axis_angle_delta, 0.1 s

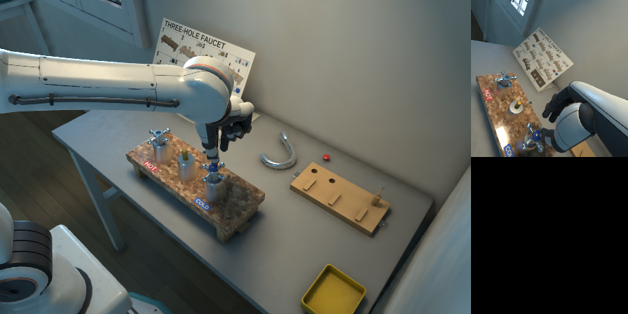R 506 -92 216, 0 1 -100, 87 49 0, 23, tips 21 44 177, 34 88 178, 9 89 178, -14 57 94, -30 55 84. Base. Camera 86 -519 777, 54 47 -70, 66 -76 -1

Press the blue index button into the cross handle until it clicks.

position: 0.0 0.0 -0.2; rotation: -0.06 -1.00 -0.01 0.1; gripper: 2.3; thumb: 0.0 -0.1 0.0; index: 0.0 0.0 0.0; middle: 0.0 0.0 0.0; ring: 0.0 0.0 -0.1; little: 0.0 0.0 0.0
base: 0.0 0.0 0.0
